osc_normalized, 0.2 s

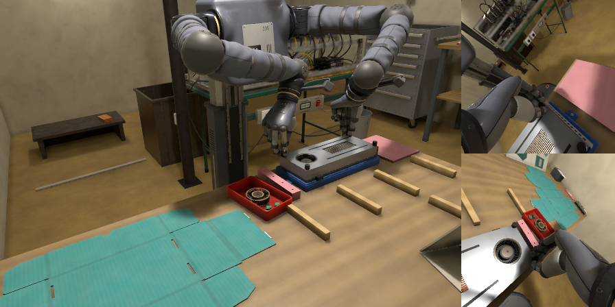R 410 -133 73, 0 0 -100, 45 -89 0, 5, tips 13 34 124, 25 54 125, 6 55 125, -10 43 56, -22 41 51. L 416 121 73, 0 -1 -100, 91 -43 0, 6, tips 17 -34 126, 24 -57 126, 6 -53 124, -10 -43 56, -22 -41 51. Base. Camera 1061 -686 468, -78 46 -43, 53 85 -4

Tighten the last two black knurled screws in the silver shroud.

[0.000, 0.000, 0.000, 0.000, 0.000, 0.000, 0.77, -0.001, -0.020, 0.001, 0.001, 0.019, 0.000, -0.001, 0.018, 0.001, 0.000, 0.000, 0.000, 0.000, 0.000, 0.000, 0.000, 0.000, 0.000, 0.000, 0.000, 0.000, 0.75, 0.001, 0.020, -0.001, 0.004, -0.023, 0.000, 0.000, -0.021, 0.000, 0.000, 0.000, 0.000, 0.000, 0.000, 0.000, 0.000, 0.000, 0.000]
